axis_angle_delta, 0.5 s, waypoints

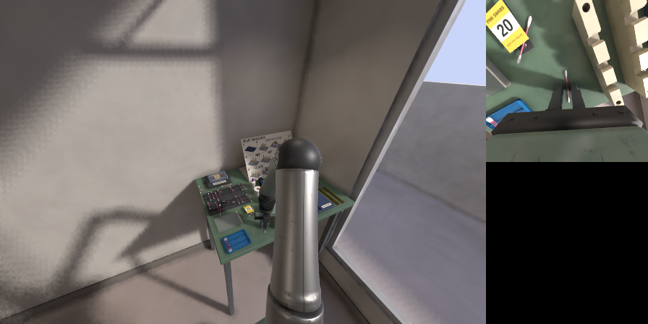R 449 -202 12, 0 0 -100, -40 -92 0, 15. Base. Camera 14 113 719, 77 -35 -53, -41 -91 0

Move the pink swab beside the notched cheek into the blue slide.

position: 0.0 0.0 0.4; rotation: -0.01 0.00 1.00 0.2; gripper: 0.0
base: 0.0 0.0 0.0
